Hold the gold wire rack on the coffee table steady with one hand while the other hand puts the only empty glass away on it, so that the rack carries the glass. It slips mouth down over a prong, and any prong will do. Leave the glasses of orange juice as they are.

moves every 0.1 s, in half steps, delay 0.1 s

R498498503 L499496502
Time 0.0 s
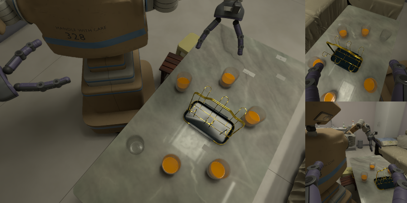C564 R439600321575512565565504424126t500426646i500574647e349610320 L562634363486576436401495516126t500575646i500426647e564604458

R499502502 L499500502
R499512502e507516495 L499510502e494502501
R499524502e512536492 L497524500e490512503
R497536500e512552489 L497536500e489522501
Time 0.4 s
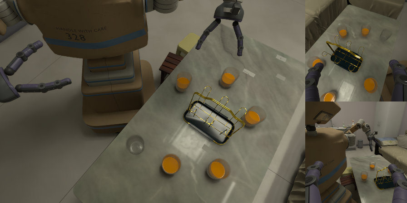C564 R439602321575512565565504424126t500426646i500574647e349611319 L562636363486576436401495516126t500575646i500426647e563604458

R497546500e509558489 L499544502500500500500e489532501
R499554502500500500500e509564489 L499552502e487538500
R499550502e509562489 L499550502500500500500e490538500
R499542502e506554489 L499540502e491536498
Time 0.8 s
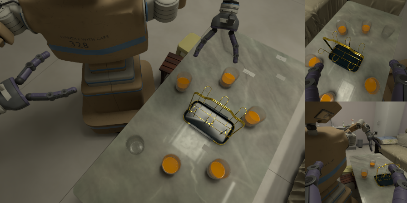C564 R439612321576512564564504424126t500426646i500574647e351623317 L562647363486576437401495516126t500575646i500426647e560611459

R498536503e505550491 L499536502e490534497
R498540503e506556489 L498540503e490536497
R499542502e506556489 L499542502e491538495
R499542502e505556491 L499540502e491538495
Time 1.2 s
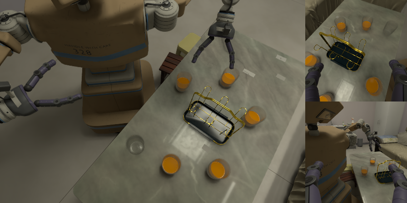C564 R439621320576512564565504424126t500426646i500574647e352635315 L562656363486576437401495516126t500575646i500426647e557619459

R499542502e505556491 L499540502e491538495
R498538503e505554491 L498538503e491536495
R499536504e506552489 L498536503e491534495
R499534504e506550489 L499534502e491532495
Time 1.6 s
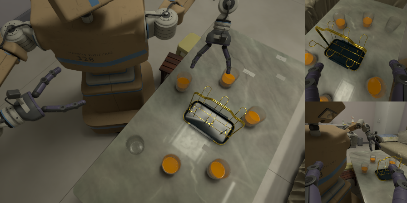C564 R439630320576511564564504424126t500426646i500574647e353647313 L562665363486576437401495516126t500575646i500426647e555627459

R498534503e505550491 L499534502e492536494
R498538503e506554489 L499536502e496546492
R498538503e506554489 L499538502e500554490
R499532504e507552488 L499532502e500554490
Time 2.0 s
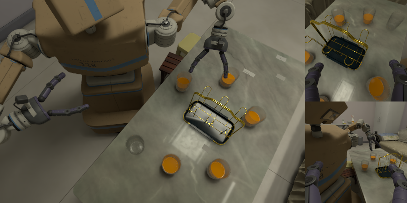C564 R439638321576512564564504424126t500426646i500574647e354658311 L562673363486576437401495516126t500575646i500426647e552635458

R499520504e510542488 L498522503e499544492
Re509524492 L498510503498500499500e501526496
L500500503
hold
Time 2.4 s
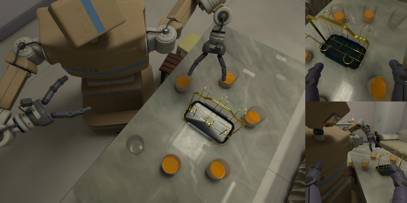C564 R439642321576512564565504424126t500426646i500574647e356666309 L562677363486576436401496516126t500575646i500426647e551645457

hold
hold
R502514497498502499500t500502500i500498500 L499490494503494502500t500498500i500503500e516494490
R506528492498506499500t500512500i500488500e481514508 L500478487506488502500t500488500i500512500e526484480
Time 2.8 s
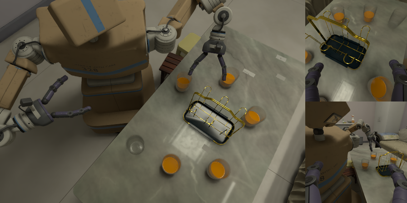C564 R439642321576512564565504424126t500426646i500574647e356666309 L562677363486576436401495516126t500575646i500426647e552645457

R511546483500512500500e468520515 L502466478509480502500t500488500i500512500e538472469
R515558478499514502500t500510499i500489499e469526516 L503458474510476503500t500489500i500511500e547462458
R516568474497516500500t500507499i500497499e480534515 L505454468510472503500t500493500i500511500e550450448
R517574473498516499500t500506500i500496500e488542516 L505456465513470503500t500495500i500511500e537434445
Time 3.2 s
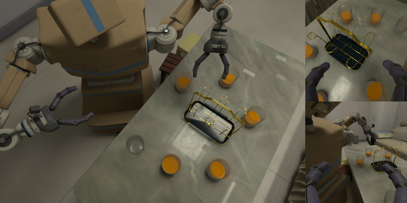C564 R442653317580512558558503419105t500439646i500560647e351670311 L563670358493580440400492501105t500561646i500440647e558639452

R517576470500518500500t500498501i500494501 L504456463513468503500t500495500i500511500
R517576470499518502500t500509503i500474501 L504460463513468503500t500494500i500511500
R517576470497518500500t500501500i500498500 L504464463512468504500t500493500i500511500
R517578470497518500500t500507500i500492500 L504470463512468504500t500492500i500511500
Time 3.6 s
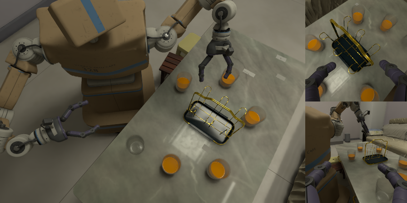C564 R446669310587513548548502412085t500445648i500546648e349678314 L565662351504586448403491477084t500554646i500453647e563624441

R517574470497518500500t500497498i500511499 L504476463512468504500t500492500i500512500
R517572473499518502500t500498499 L504480463513470503500t500492500i500512500
R520574472500518500500 L504486463513470503500t500492500i500512500e493440425
R522576472500520500500 L506492464513468503500t500492500i500512500e500452420
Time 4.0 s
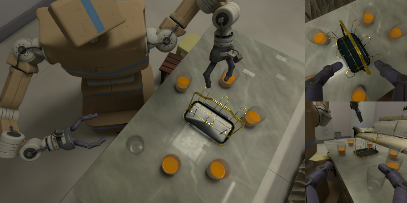C564 R450685303592513537537502407093t500444646i500554647e348686318 L566658343512590459411492455061t500544646i500467647e560608428

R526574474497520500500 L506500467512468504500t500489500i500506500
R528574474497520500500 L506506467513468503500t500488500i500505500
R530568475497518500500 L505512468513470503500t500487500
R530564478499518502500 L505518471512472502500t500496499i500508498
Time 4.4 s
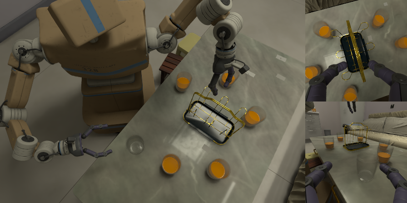C564 R456701297596513524524501403095t500444646i500555647e350694322 L568659336518594472424495435039t500531647i500476647e558599413

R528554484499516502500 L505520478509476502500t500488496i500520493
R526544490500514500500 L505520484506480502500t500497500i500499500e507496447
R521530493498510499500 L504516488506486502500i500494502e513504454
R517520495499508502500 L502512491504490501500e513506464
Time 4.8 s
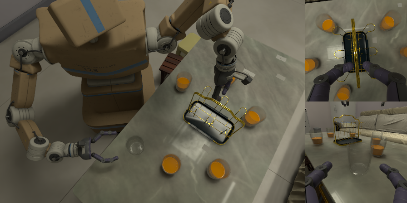C564 R461712294598514515515500401095t500444646i500555647e355700325 L569663331520596482436499424021t500522645i500485645e557595401

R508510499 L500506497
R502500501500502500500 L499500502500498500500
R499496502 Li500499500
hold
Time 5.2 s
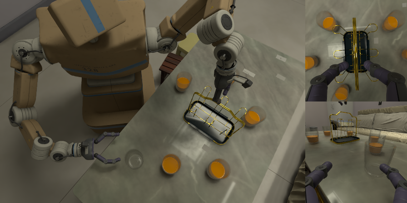C564 R463714293598514512512500401095t500444646i500555647e356702326 L570665330520597484438500421030t500523646i500478647e559596397

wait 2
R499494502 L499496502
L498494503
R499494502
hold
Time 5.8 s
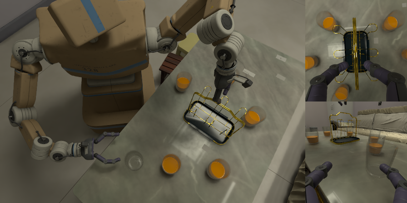C564 R463714293598514512512500401095t500444646i500555647e356702326 L569665330520597484438500421030t500523646i500477647e558596397

hold
hold
R497498490500504500500 L500498500497500498500
R495498478500508500500 L502500497495500493500
R493498464498510499500 L504506495493500489500
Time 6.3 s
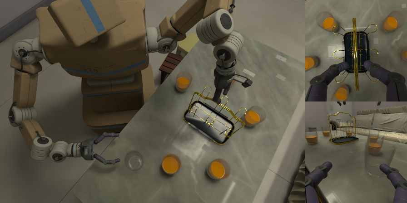C564 R463714291598514510510500401095t500444646i500555647e356702326 L570665330521596483438500421030t500523646i500477647e558596398

R495498452498514499500 L504510495490500487500
R504502450500518500500 L504512495487500484500
R519508457500518500500 L504516498487500484500
R537516473500514500500 L505524497492500491500
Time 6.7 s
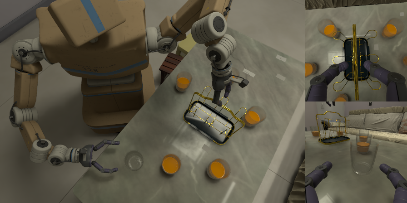C564 R463714282599514500500500400095t500444646i500555647e357701325 L571667329531592476438500421030t500523646i500477647e560597399

R552520490500508500500 L508532493
R557520499500504500500 L511534493
R552514498t500504500i500497500 L511528493
R544508499t500505500i500495500 L511522493
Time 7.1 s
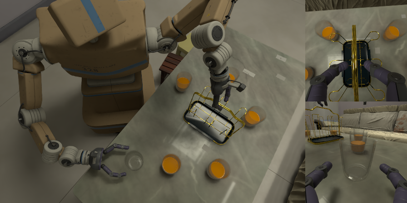C564 R474719279599514495495500400095t500444646i500555647e366703324 L573674327533591474438500421030t500523646i500477647e563599398

R536504500t500503500i500497500 L508516493
R526502500t500502500i500497500 L505510497
R516500500t500499500i500500499 L504504498
R507498501t500501500i500495500
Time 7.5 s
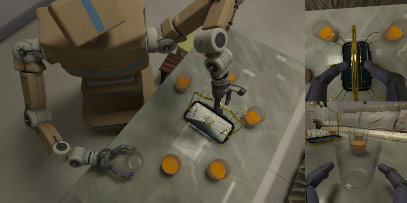C564 R481720278599514495495500400087t500448646i500552647e373703323 L575678326533591474438500421030t500523646i500477647e565601395

Rt500499500i500501500
hold
Rt500505500i500495500 Lt500494500i500505500
Ri500495500 L499498502
Lt500494500i500506500
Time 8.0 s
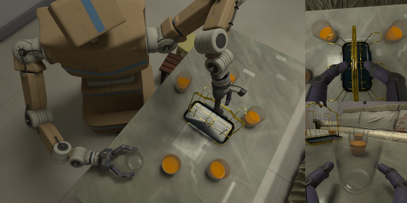C564 R481720278599514495495500400086t500448646i500550647e374703323 L575678326533591474438500421028t500522646i500478647e565601395

Rt500503500i500495500 Lt500494500i500506500
Ri500495500 Lt500494500i500506500
Ri500495500 Lt500494500i500506500
Rt500502500i500501500 Lt500494500i500501500
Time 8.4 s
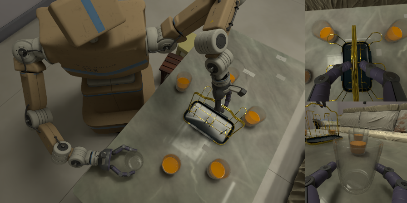C564 R481720278599514495495500400074t500454646i500545647e374703323 L575678326533591474438500421013t500514646i500485647e565601395

Rt500503500i500501500 Lt500494500
Rt500504500 Lt500498499i500504498
Rt500501500i500499500 L499496502t500496497i500511496
Rt500503500i500493500 Lt500493496i500515494
Rt500506499i500488499 Lt500491496i500516494
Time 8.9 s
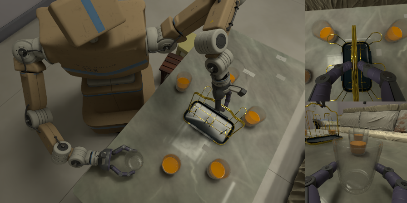C564 R481720278599514495495500400071t500456646i500544647e374703323 L575678326533591474438500421007t500510646i500486647e565601395

Rt500509499i500485498 Li500515494
hold
Rt500511499i500485498
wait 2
R499478502500502500500t500517498i500476496 L494490501t500486493i500522489
R500456503t500526495i500464491e489490491 L487486500t500479488i500533482
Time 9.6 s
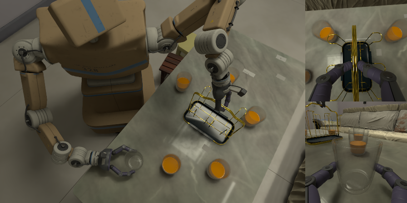C564 R481720278599514495495500400068t500457646i500542646e374703323 L575678326533591474438500421006t500510646i500487647e565601395

R502428504490498500500t500527494i500462490 L477484500t500478487i500534480
R504414508478494498500t500527494i500461489 L466486498
R508412512461488497500 L454490497e486488476
R510420513444484496500 L443494495e489492468
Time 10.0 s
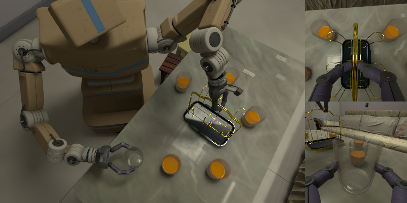C564 R482706279599513496497490401067t500459646i500542646e371700321 L570676325533591474438500421005t500509645i500488646e563599394

R512432517435482494500 L440496495e483490466
R513440518434484493500 L440494495e482490465
R515448522435484492500 L444494496e486494466
R517452524433484490500 L453496495e485494468
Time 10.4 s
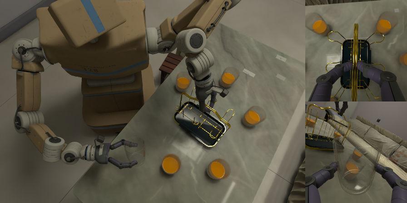C564 R485693283600509502507447416067t500459646i500542646e371693316 L558676323533591474438500421005t500509645i500488646e559597389

R517458524435484489500 L461502497
R518460525435486489500 L470506499
R520464526436488487500 L482506501
R523464529433488485500 L489506501e503506480
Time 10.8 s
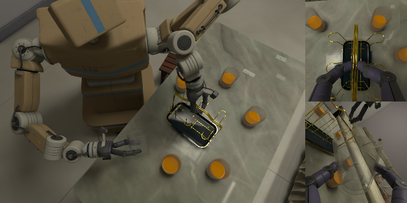C564 R489685288599505510509414450067t500458646i500542646e372688313 L551678323533591474438500421005t500509645i500488646e556595384

R523468529434488486500 Le507508482
R522470530436488484500 L496500502
R523472532434490483500
R525474533434490480500
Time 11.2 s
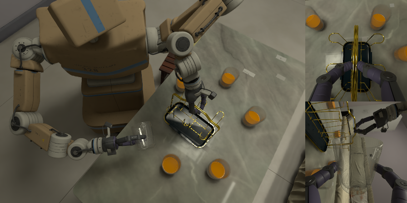C564 R494679294598500517501400495067t500458646i500542646e375684311 L550678323533591474438500421005t500509645i500488646e557596382

R528476535434490480500
R527478537435492479500
R527478537436494477500
R528480538438494476500
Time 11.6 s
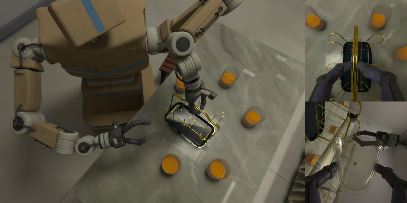C564 R500675301597496524486409540067t500458646i500542646e380681310 L550678323533591474438500421005t500509645i500488646e557596382

R532482541436494474500
R532484543438494476500
R535486543439496474500e532482498
R535488546437496473500
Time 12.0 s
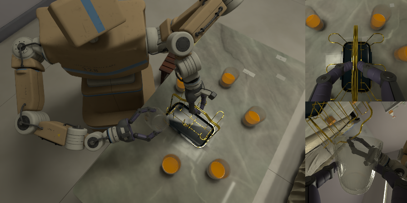C564 R507672309594491532470440574067t500459646i500542646e385678309 L550678323533591474438500421005t500509645i500488646e557596382

R535492546440498473500
R535494546443498472500
R530498539453500475500
R525500536462500480500
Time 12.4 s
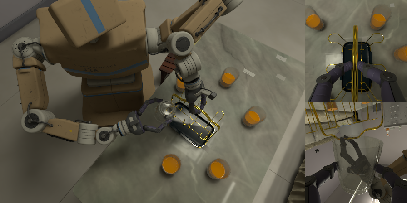C564 R515671319592488538460482590067t500459646i500542646e393675310 L550678323533591474438500421005t500509645i500488646e557596383

R521502532476500486500
R517502527488500493500
R509500515
R502498507
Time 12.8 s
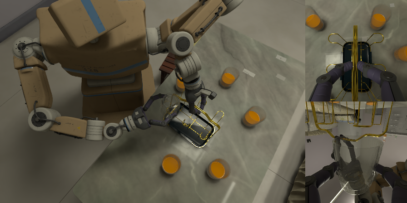C564 R519672324591486540460500591067t500459646i500542646e398676311 L550678323533591474438500421005t500509645i500488646e557596382

R499496502500500500500
hold
R499498502
R499508504
R499518507
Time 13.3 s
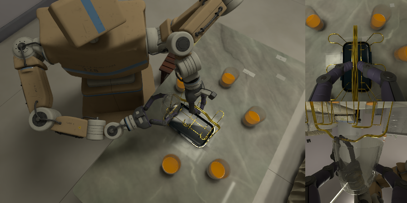C564 R519673324591486540460500591067t500459646i500542646e399676312 L550678323533591474438500421005t500509645i500488646e557596382

R499532507
R501542506
R499552504
R500556503
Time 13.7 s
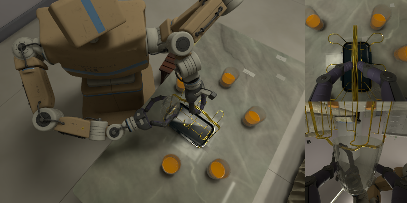C564 R520680325591486540460500591067t500459646i500542646e400680313 L550678323533591474438500421005t500509645i500488646e557596382

R499552502
R499548502
R498542503
R499532504
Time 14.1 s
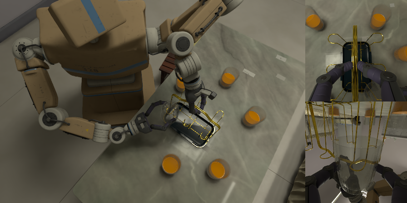C564 R520692325591486540459500591067t500459646i500542646e401686316 L550678323533591474438500421005t500509645i500488646e557596382

R499522502
R499514502
R499506502
hold
